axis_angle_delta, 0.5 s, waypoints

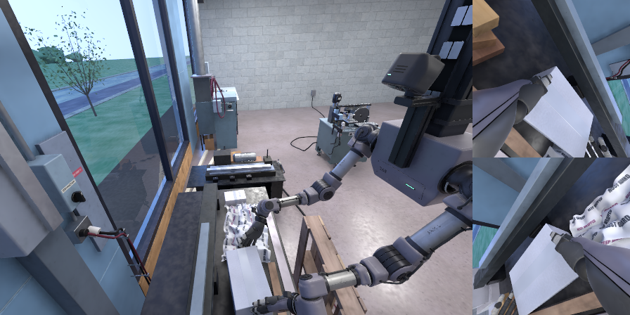R 662 -86 1060, 17 97 -20, 63 -26 -73, 35, tips 56 104 74, 31 148 91, 5 160 94, -21 149 92, -45 124 84. L 663 84 1059, 17 -97 -20, -64 -26 73, 35, tips 56 -104 74, 31 -148 91, 5 -159 94, -21 -149 92, -45 -123 84. Base. Camera 835 520 1922, -16 -86 -48, -98 20 -4

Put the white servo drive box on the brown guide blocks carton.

right position: -0.1 1.8 0.2; rotation: 0.80 0.01 0.60 3.8; gripper: 2.0; thumb: 0.0 0.0 0.0; index: -0.1 -0.9 1.1; middle: 0.0 -1.1 1.3; ring: 0.1 -0.8 0.9; little: 0.0 0.0 0.1
left position: -0.2 -2.0 0.2; rotation: -0.82 0.04 -0.57 4.1; gripper: 1.9; index: -0.1 0.9 1.1; middle: 0.0 1.1 1.3; ring: 0.1 0.8 0.9; little: 0.0 0.2 0.2
base: 0.0 0.0 0.0
